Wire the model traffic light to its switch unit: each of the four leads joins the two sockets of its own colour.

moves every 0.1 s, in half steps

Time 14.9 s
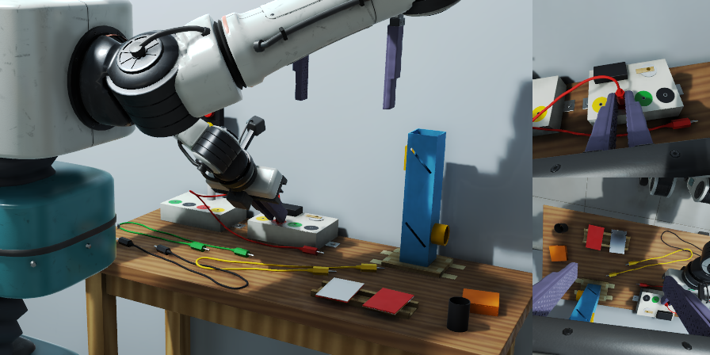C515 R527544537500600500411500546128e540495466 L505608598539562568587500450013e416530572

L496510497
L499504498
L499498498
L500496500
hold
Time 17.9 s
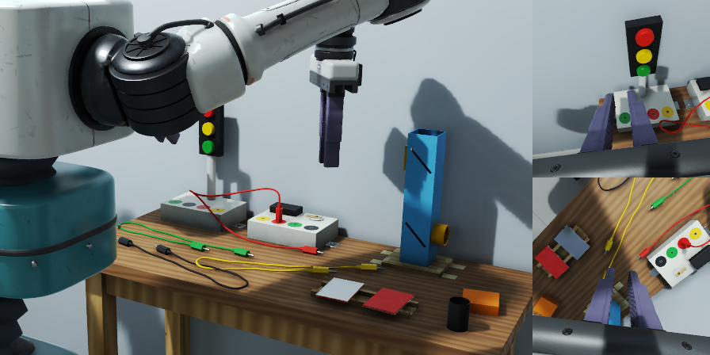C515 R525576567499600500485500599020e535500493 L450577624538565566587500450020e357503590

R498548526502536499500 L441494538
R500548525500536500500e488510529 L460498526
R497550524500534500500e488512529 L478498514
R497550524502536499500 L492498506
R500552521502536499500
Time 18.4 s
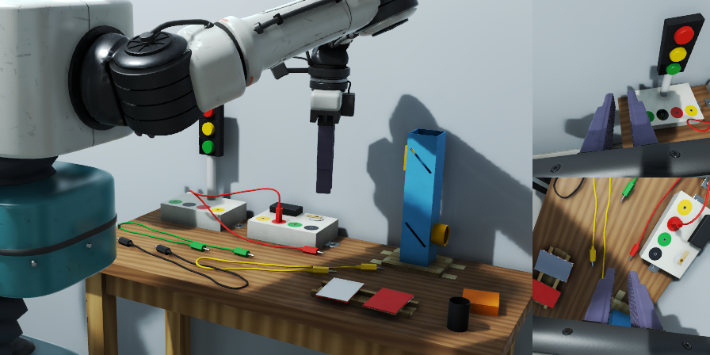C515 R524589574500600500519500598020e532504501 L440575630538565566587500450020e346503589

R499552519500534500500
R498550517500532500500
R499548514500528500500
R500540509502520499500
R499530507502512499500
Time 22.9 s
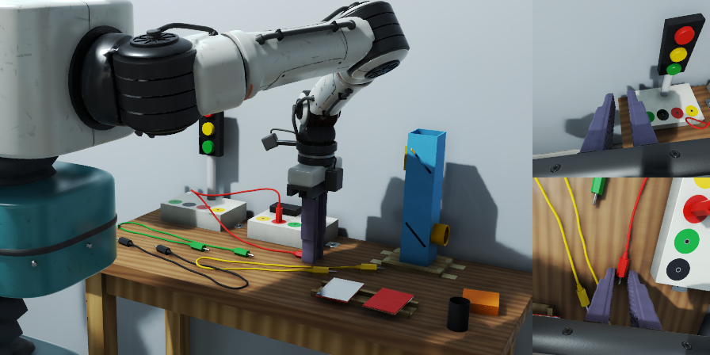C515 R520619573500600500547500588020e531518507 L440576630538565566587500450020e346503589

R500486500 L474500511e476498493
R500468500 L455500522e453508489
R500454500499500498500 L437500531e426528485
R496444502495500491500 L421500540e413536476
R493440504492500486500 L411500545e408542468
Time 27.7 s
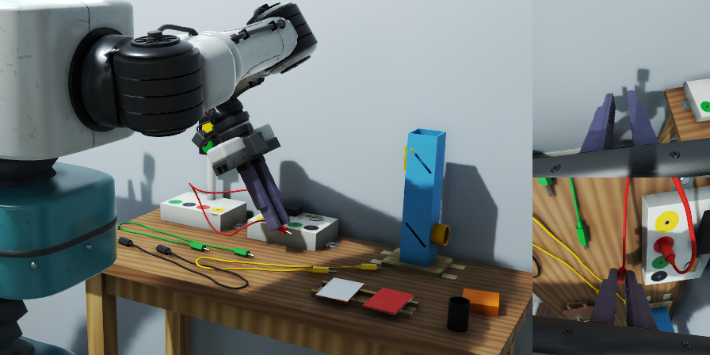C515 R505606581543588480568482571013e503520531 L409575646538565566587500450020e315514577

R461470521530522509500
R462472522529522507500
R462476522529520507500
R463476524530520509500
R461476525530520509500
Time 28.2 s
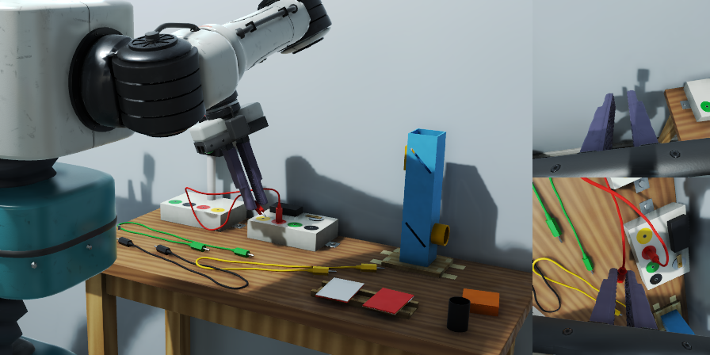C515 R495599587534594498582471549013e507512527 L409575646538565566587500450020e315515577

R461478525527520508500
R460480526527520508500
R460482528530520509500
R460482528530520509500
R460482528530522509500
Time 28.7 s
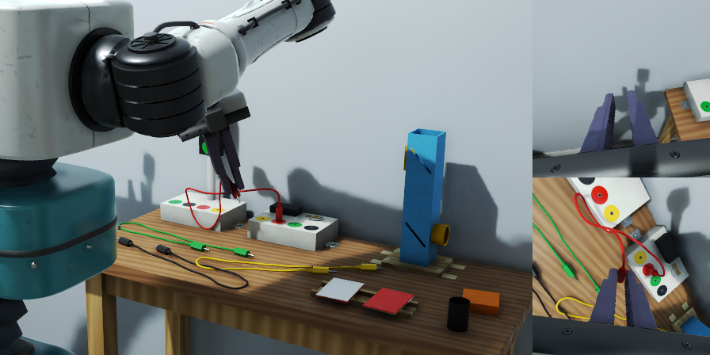C515 R484594595528594518592468524013e509508525 L409575646537565566587500451020e315514577

R460484528529522507500
R460488528529520507500
R460490531529520507500
R461490532530520509500
R461492532530520509500
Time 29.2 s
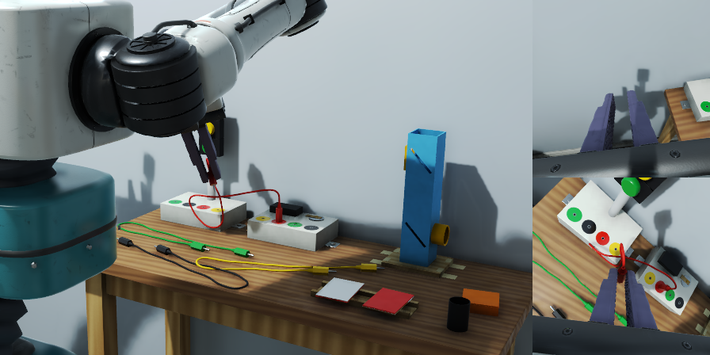C515 R474591602527589536596472499013e506506526 L409575646537565566587500451020e315514577

R462494534529520507500
R462498536529520507500e466500518
R468504538531522506500
R473508539531522506500
R480516538530520509500
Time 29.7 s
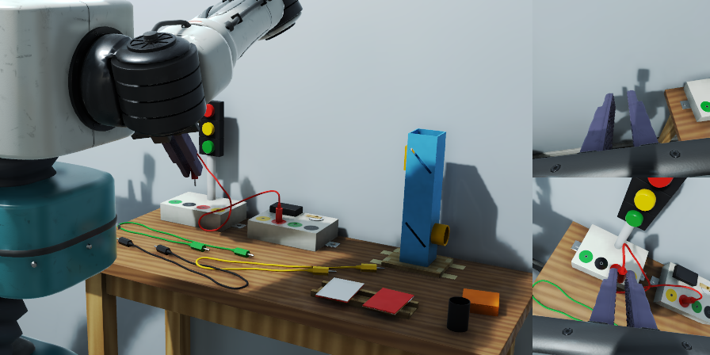C515 R464591613531577555594483471013e497508531 L409575646537565566587501451020e315514577

R490522537530520509500
R503530530529520507500
R512532523526518506500
R520530516521514505500
R521526509514510504500
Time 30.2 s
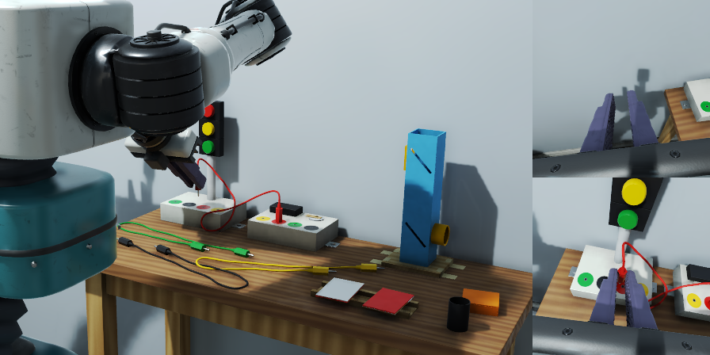C515 R466599620536565567589497455013e494518534 L409575646537565566587501450020e315514577

R516518505508506502500
R513510502
R506506499
R502502499
hold
hold
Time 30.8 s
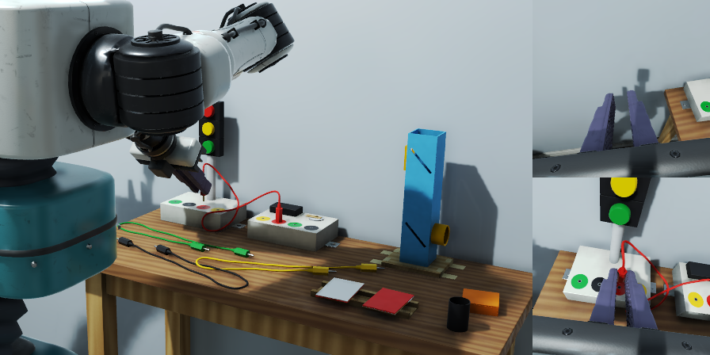C515 R468601620537564567588499453013e495520534 L409575646538565566587500450020e315514577

R500502500501502502500
R499506498
R500512496500502500500
R500518496500502500500
R501520497
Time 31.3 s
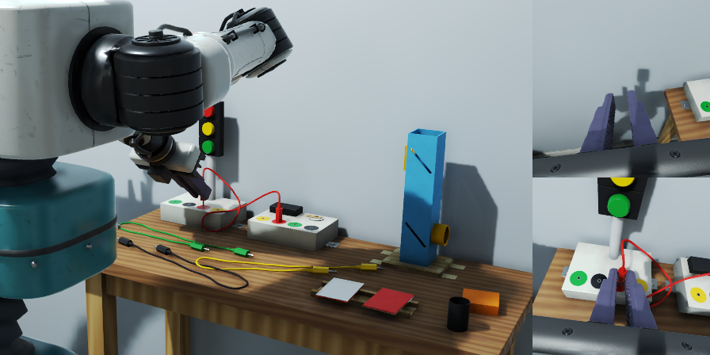C515 R468604619537564567587500451013e494522535 L409575646537565566587500451020e315514577

R499522498
R499524498
R500528496500500500500
R500528496e496512502
R500530496e496508505 Le497506499
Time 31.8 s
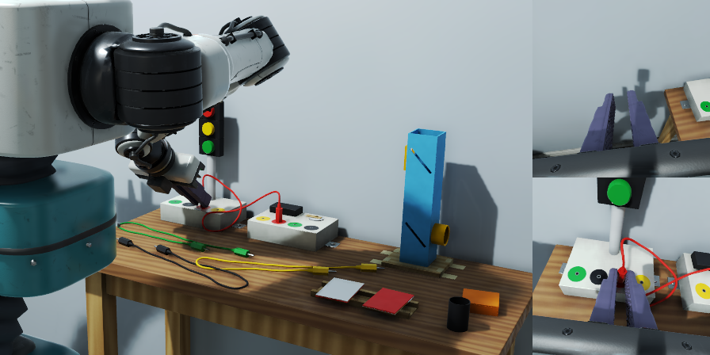C515 R468607619538562569587500451013e494525535 L409575646538565566587500451020e315514578

hold
L499504503500500500500
hold
hold
R500518496
R501510497
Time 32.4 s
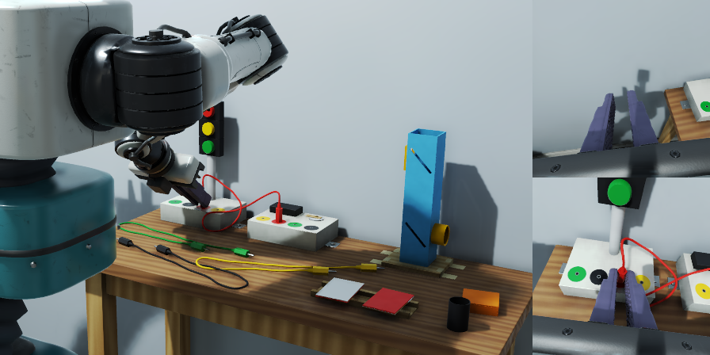C515 R468607619538562569587500451013e493525535 L409575646538564567587500450020e315515577

R499504498
R500498500
R500496500
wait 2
R499496498500500500510
R499496498500500500507
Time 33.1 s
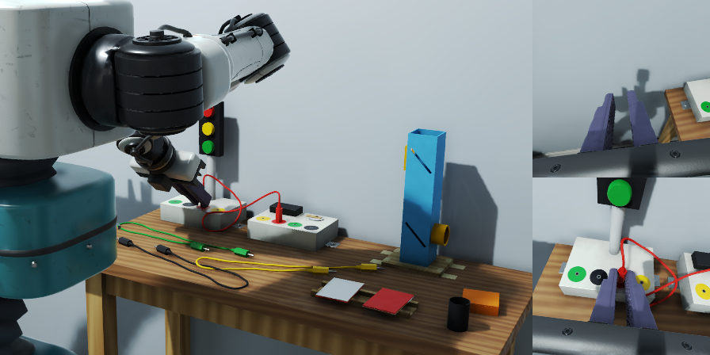C515 R468607619537564567587500451013e494524535 L409575646538564567587500450020e314515577

hold
hold
hold
hold
R499500498 L504502495
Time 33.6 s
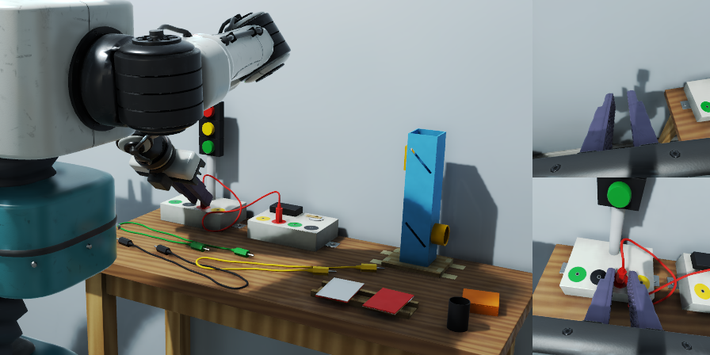C515 R468607619537564567587500451020e494524535 L409575646538564567587500450020e314515577

R496496493 L510502490497498499500
R492484486 L518500483492494498500
R491468475 L525502475485490497500
R495454464 L530504468479486495500
R504438457 L534504466475482495500
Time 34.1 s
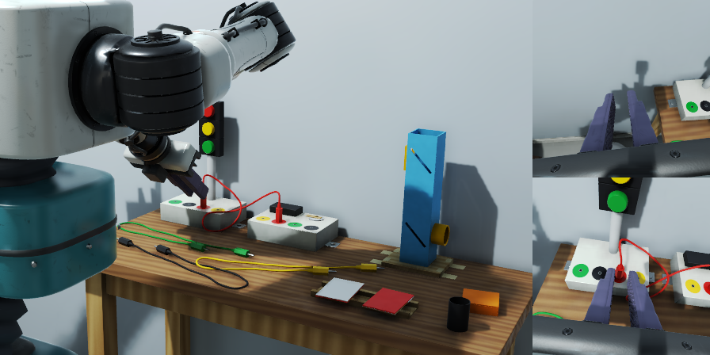C515 R467600614537564567587500451020e496519534 L415576641535570562590493457020e320513581

R519428456e536438474 L535508463470480495500
R539424459e546434464 L537508462469480494500
R555424464e555440455 L535510463469480494500
R568428466e561444445 L535510463469480494500
R573430468 L533512464469480494500
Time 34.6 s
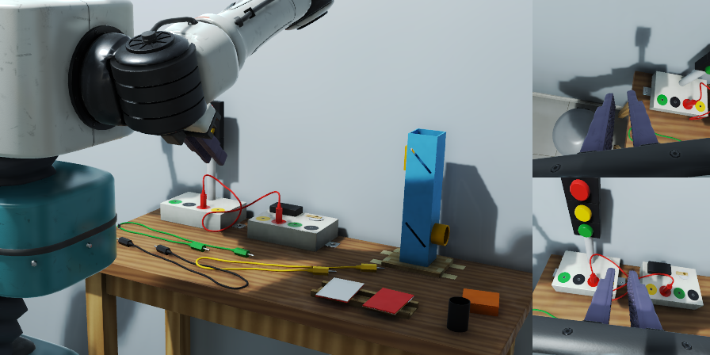C515 R478580603537564567587500451020e510502523 L424578631528584546596479479020e332508586

R576432468 L533512464471480493500
R577436470 L532512462471480493500
R580440471e553468422 L532512462469482494500
R582442470e549472417 L533514464469482494500
R583444469e547480414 L533514464469480494500
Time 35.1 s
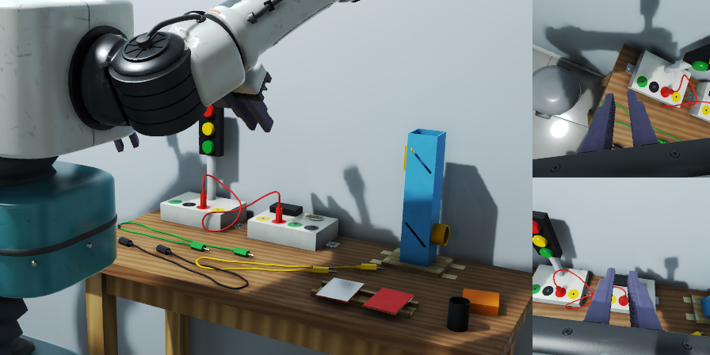C515 R497564595537564567587500452020e526493501 L432581622527592528596471502020e342508589

R585444468e543488411 L533514464471480493500
R587446467e539496411 L533514464471480493500
R587450467e535504413 L531516465469480494500
R587454467e530510416 L530516463469480494500
R590458465e526516418 L531518465471480493500
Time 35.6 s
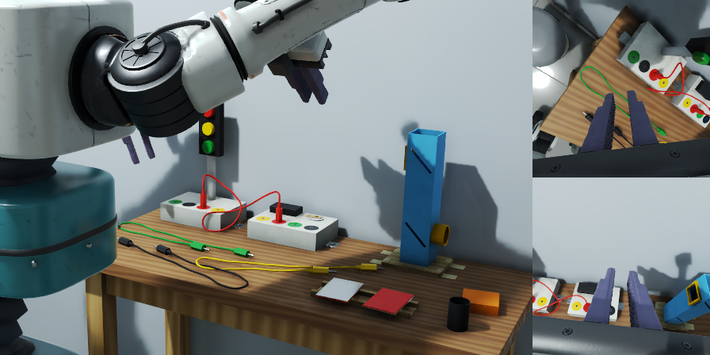C515 R523549585537564567587500452020e537492477 L442586611529595505590470531020e349511592

R591460463e523522420 L531518465471480493500
R588468465e517524430 L531518465468480492500
R576478468e512524442 L530520466469480494500
R558484473 L528524467469480494500
R542490480 L530522466471480493500
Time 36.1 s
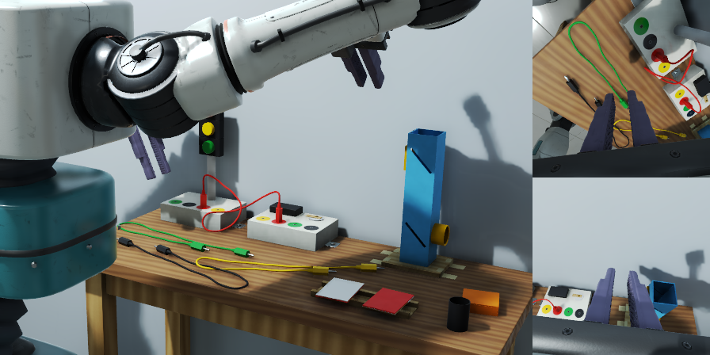C515 R544541576537564567587500452020e541499459 L450591602536592484580478555020e354518594

R524496490 L530524466471480493500
R510498497 L528526467469480494500
L527530470469480494500e505532502
L525532471471480493500e503534501
L523534474474482494500e502540499
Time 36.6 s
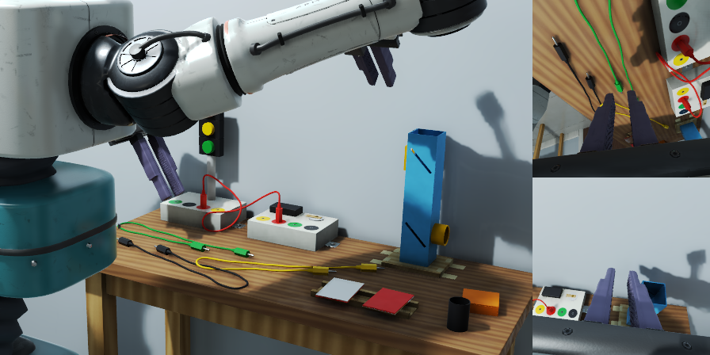C515 R547540575537564567587500451020e541500457 L458599593546582467567492574020e356527594

L518536479478484493500e502540499
L512532484484488495500e502528499
L509526491490492498500
R500498500 L505514497495496498500
hold
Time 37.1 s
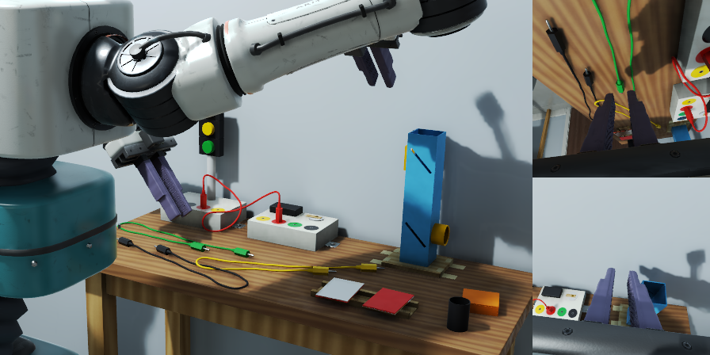C515 R547540575537564567587500451020e541500457 L461606589552576461559500581020e357534594

L499502498
hold
hold
L510512493503500501500
L519526485
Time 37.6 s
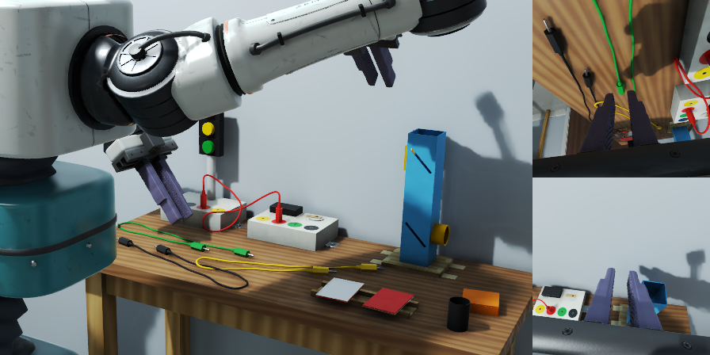C515 R547540575538564567587500451020e542500457 L462608588552576462559500581020e357535594

L525536480502498504500
L526540481
L525534482
L516526487
L510516493
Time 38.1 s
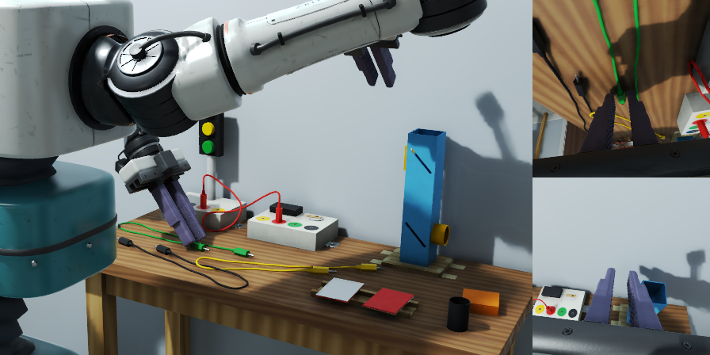C515 R547540575538564567587500451020e542500457 L468616584552577463558500581020e364539594

L506510494
L504506498
hold
hold
L500498500500500500480
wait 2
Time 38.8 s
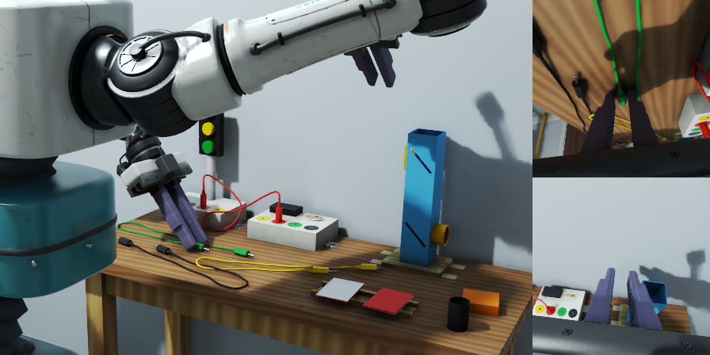C515 R547540575537564567587500451020e542500457 L469618583552577463558500581020e365539593

hold
hold
hold
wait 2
Le497508499
Le491524496
